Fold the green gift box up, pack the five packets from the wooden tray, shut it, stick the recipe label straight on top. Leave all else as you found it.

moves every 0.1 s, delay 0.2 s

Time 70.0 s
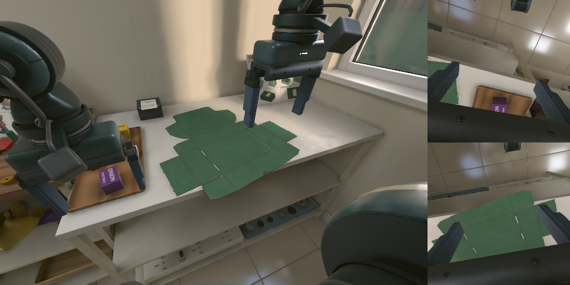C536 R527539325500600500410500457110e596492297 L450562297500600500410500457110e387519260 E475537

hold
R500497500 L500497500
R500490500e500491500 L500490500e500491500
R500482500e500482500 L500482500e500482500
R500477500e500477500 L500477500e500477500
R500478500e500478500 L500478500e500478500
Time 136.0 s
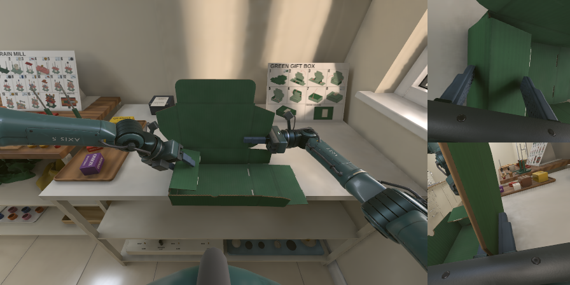C538 R524587370400501500501505600003e589579296 L472603350544583533590459484067e390527295 E500539

hold
hold
hold
hold
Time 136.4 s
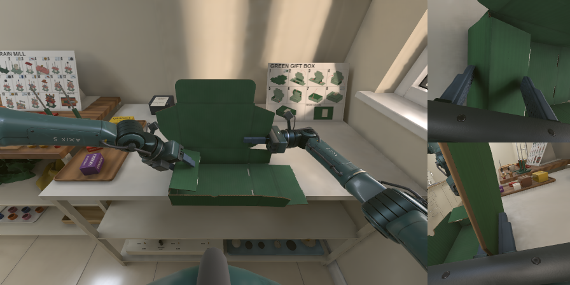C538 R523587370400501500500505600003e589579296 L472604350544583533590459484067e391527295 E500539

hold
hold
hold
hold
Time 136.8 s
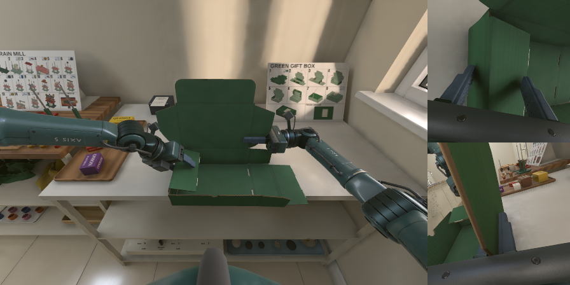C538 R523587370400501500500506600003e589579296 L472604350543584533590460484067e391527295 E500539

hold
hold
hold
hold
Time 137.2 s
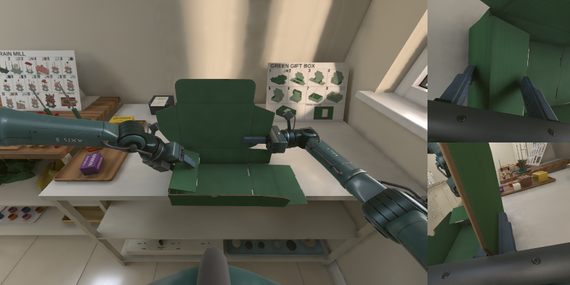C538 R523587370400501500500506600003e589579296 L472605350543584533590460485067e391527296 E500539

hold
hold
hold
L499504500500500502493
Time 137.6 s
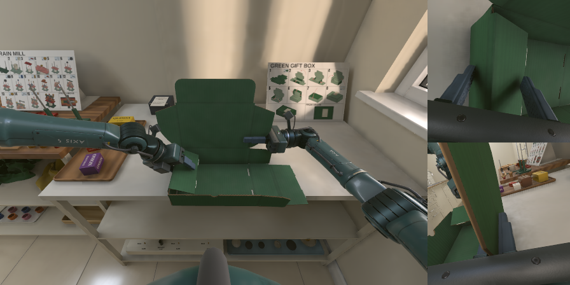C538 R523587370400501500500506600003e589579296 L472606350542585532591461485067e392527296 E500539

L499505499500499503500
L500505499499499503500
L501506498499499503500
L500508498499499503500
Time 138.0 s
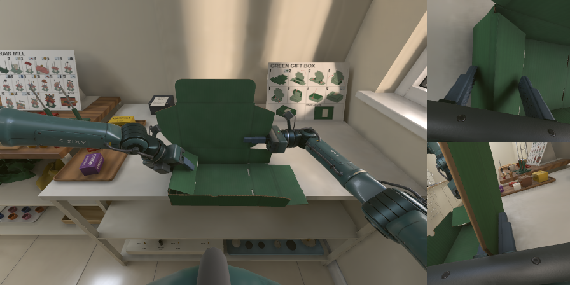C538 R523587370400501500500506600003e589579296 L471607350539586533592464486061e393527296 E500539

L500508498499499503500
hold
L500507499
L500506499
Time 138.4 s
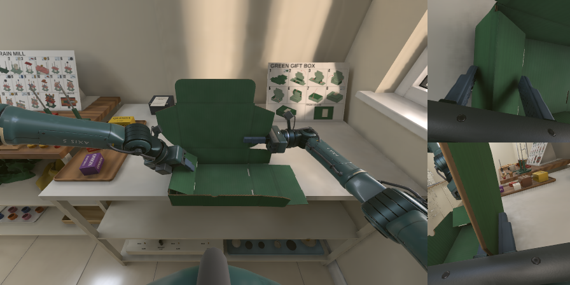C538 R523587370400501500500506600003e589579296 L471608350535587534594467487061e394526298 E500539

hold
hold
L498509498499498507490
L496513497499496513490
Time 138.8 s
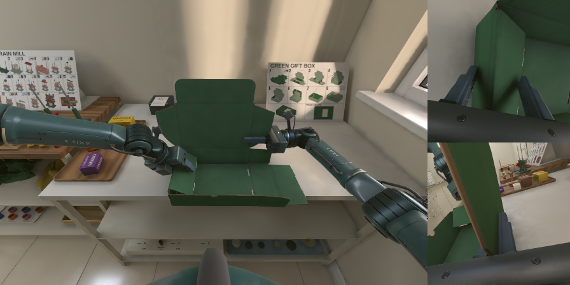C538 R523587370400501500500506600003e589579296 L471608350535588534594468487060e394526298 E500539

L493515497500495515480
L492517497499494515490
L492518497498494515490
L490519496498495515490
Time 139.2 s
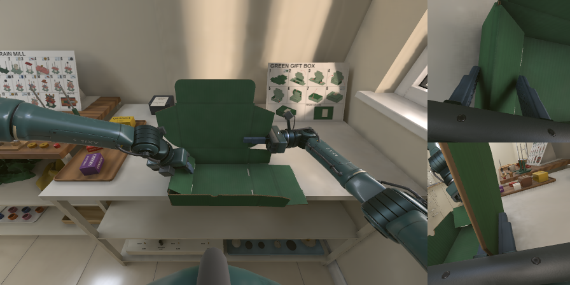C538 R523588370400501500500505600003e589579296 L470610349520591536598481492050e401524302 E500539

L486518496498496514490e514506509
L483517496497496512490e508509506
L484516497497496509490
L487515498497497506490
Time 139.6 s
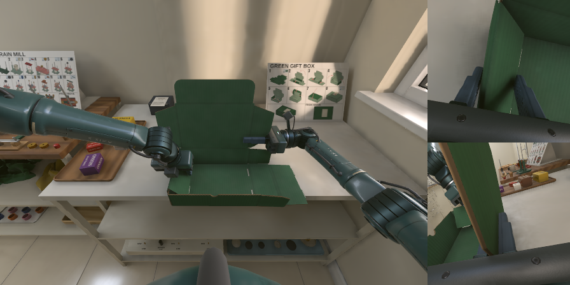C538 R523588370400501500500505600003e588579296 L469611349507592538600494497046e405523304 E500539

L489514498497498504490
L490513498497499504490
L491512498498499504490
L491512498498499504490
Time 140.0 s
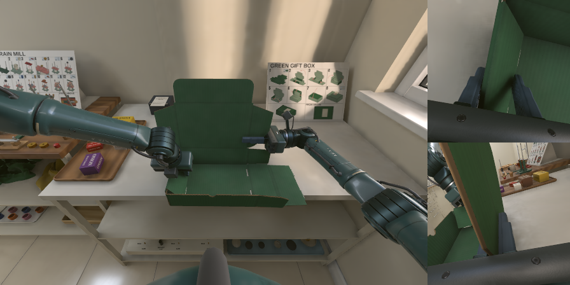C538 R522587370400501500500506600003e589580296 L467611349502593537600498499039e406523305 E500539

L492511498497499503490
L493511498497499503490
L494511498498499503490
L495510498498500503490
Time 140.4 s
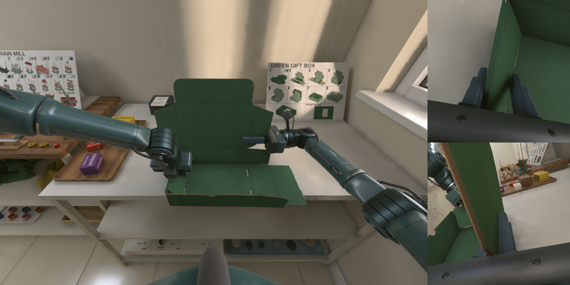C538 R522587370400501500500506600003e589580296 L467611349501593537600499500034e406523305 E500539

L495510498498500503490
L496509498498500503490
L497509498498499502490
L498509498498499502490
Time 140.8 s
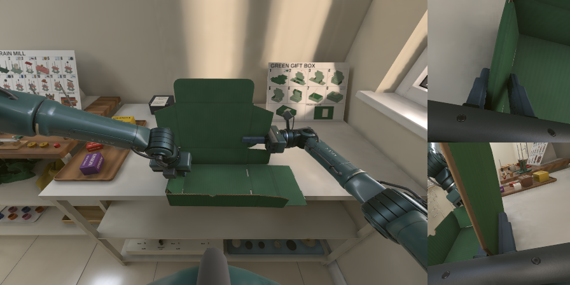C538 R522587370400501500500506600003e589580296 L466612349500593537600500500026e405524304 E500539

L499508498498500503497
L501509498
L502509498
hold
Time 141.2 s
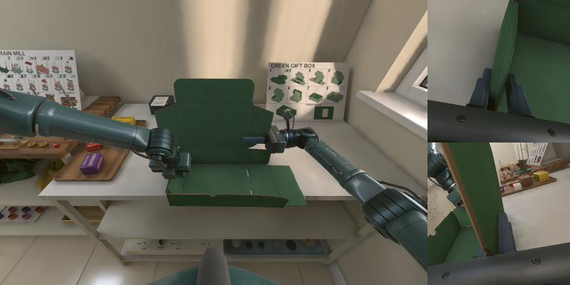C538 R522587370400501500500506600003e589580296 L466612349500593537600500500024e406524305 E500539

L502509498498500501490
L501508498499500501490
R501503501 L502506499499500501490
L502505499499500501491
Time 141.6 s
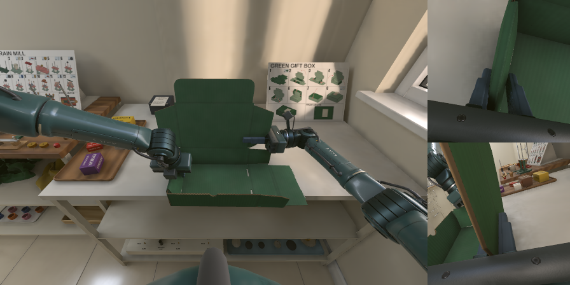C538 R523587370400501500500506600003e589579296 L466612349499593536600501500021e406524305 E500539

L503503500499501501493
L503503500499501501495
hold
hold
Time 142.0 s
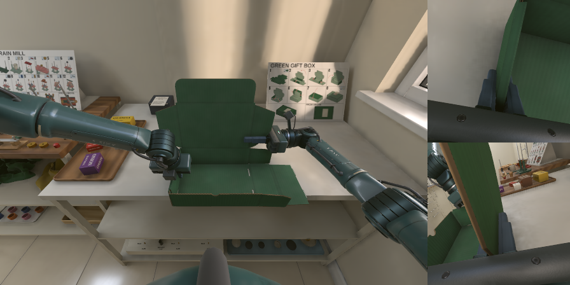C538 R524587370400501500500506600003e589579296 L466613348499593536600501501009e406524305 E500539

L501508500
L498514500
L498520500
L498526500
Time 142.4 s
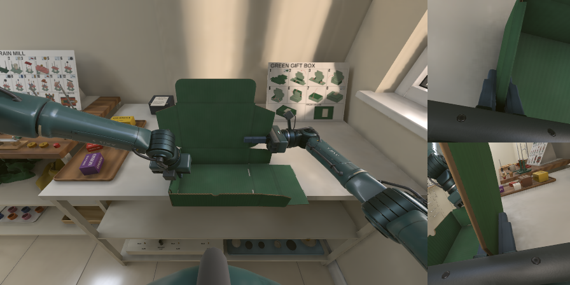C538 R524587370400501500500506600003e589579296 L465613348499593536600501500009e406524305 E500539

L498529499498500501509
L497530499
L497527499
hold
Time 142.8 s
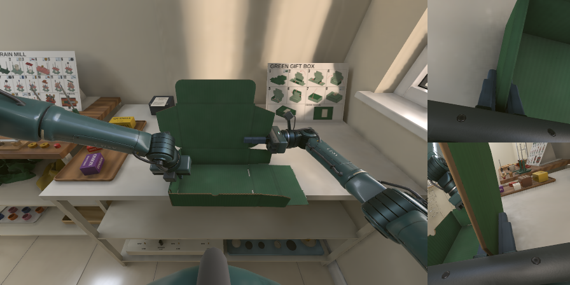C538 R524587370400501500500505600003e589579297 L465616348499594534600501500010e406527306 E500539

hold
hold
hold
L497519503504501501510
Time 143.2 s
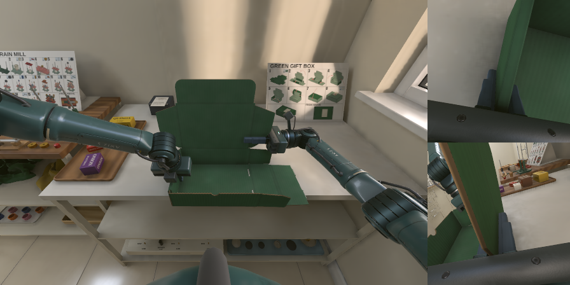C538 R524587370400501500500506600003e589579297 L465617348499595532600501501010e406527306 E500539

L497519503504501501504
Le499514502
L497518503505500501497
hold
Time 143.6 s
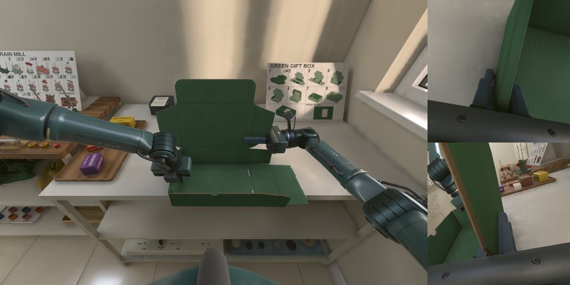C538 R524587370400501500500506600003e589579297 L465617348500595531600500500019e406527306 E500539

L496518503505500502497
L496519503
L496520503e499517502
L496521504
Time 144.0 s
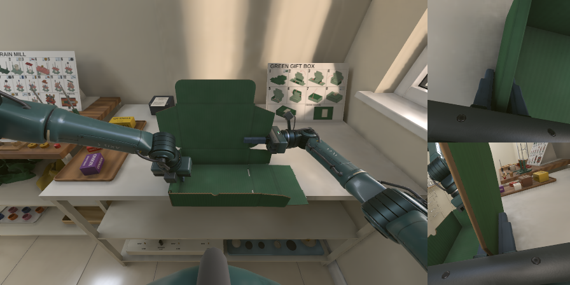C538 R523588370400501500500506600003e589579297 L466617348500595531600500499013e406528306 E500539

hold
hold
hold
hold
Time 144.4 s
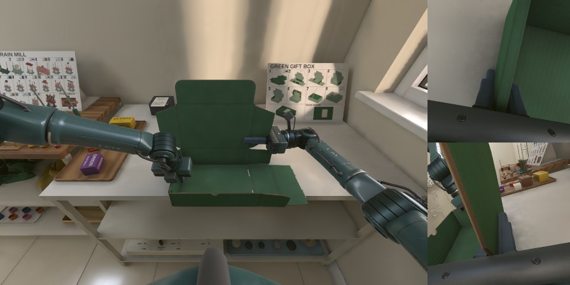C538 R523588370400501500500505600003e589580297 L466618348500595531600500499014e405530306 E500539

R497503502500500499526 L496519503
R497501502 L497512502
R502499502 L499504501506499501486
R524498502 L499503502506499501500
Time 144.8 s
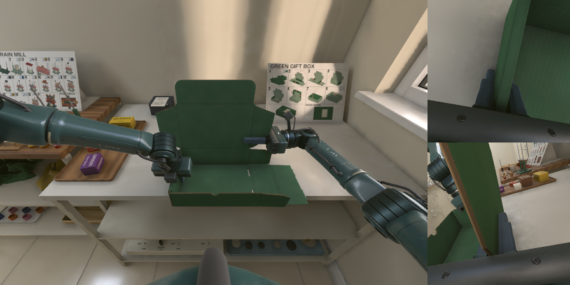C538 R523588370400501500500505600010e589580296 L466617348500595530600501499014e405530306 E500539

R547499501
R559501501
R557504501500500498471 L499505502
R541517507501500486500
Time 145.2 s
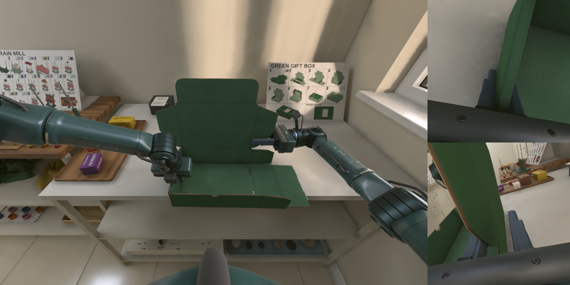C538 R533587370400502500500505600029e592577296 L466617347499594533600501500009e405529305 E500539

R524531512502499472500
R512539515502498464500
R506541515502498464500
R492536508502498474500
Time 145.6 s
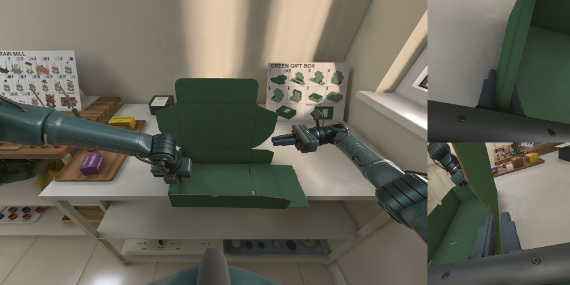C538 R552596373404528500501503600002e592567301 L466617347499594534600501500009e405529305 E500539

R479529498502499485500
R483520484502500491500
R494508474502501494500
R497502469504501491500
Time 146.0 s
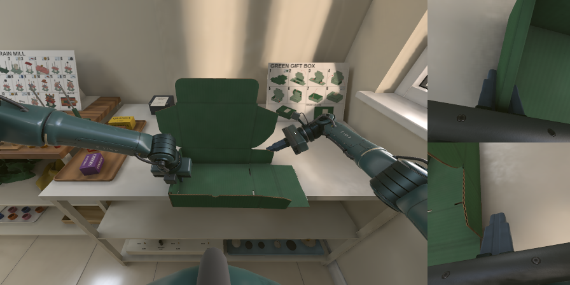C538 R548609375418557499499500600000e591566302 L466617347499594534600501500009e405529305 E500539

R493500470507501485500
R488500471510501480500
R481500473511502477500
R473500476512503475500
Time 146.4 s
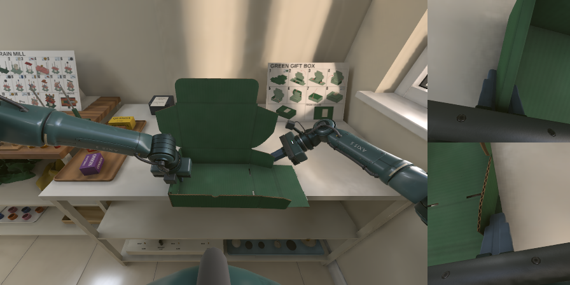C538 R545611363428569505500493600000e607568289 L466617347499594534600501500009e405530305 E500539

R467500484512504475500
R464500492512506476500
R463500503514507477500
R464499512517508480500
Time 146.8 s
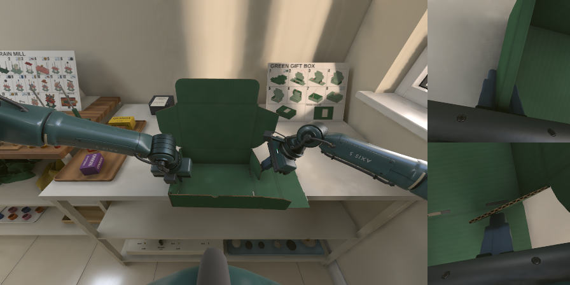C538 R535611353457588522499475597000e611562288 L466617347499594534600501499009e405530305 E500539

R466500522521506487500
R471500527522503494500
R483500520514501498500
R494500508505500500500
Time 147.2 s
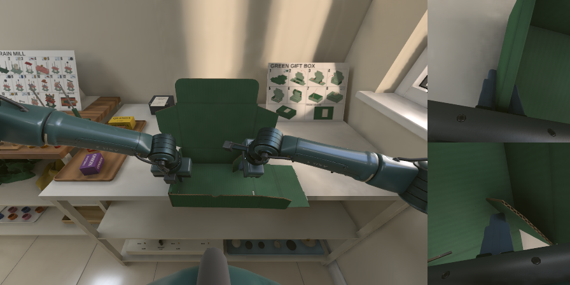C538 R520611357485587547499452588000e597562300 L466617347499594534600501500009e405529305 E500539

hold
R504501498498500501500
R516501486488499503500
R530501474478497506500
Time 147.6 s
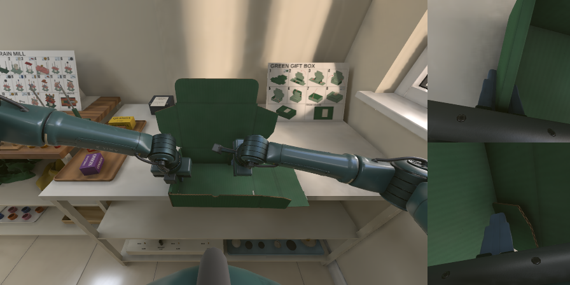C538 R515610362486580558499442581000e592564302 L466617347499594534600501500009e405530305 E500539

R539501477476494514500
R542501487479492521500
R542501500483492526500
R539500507485496527500
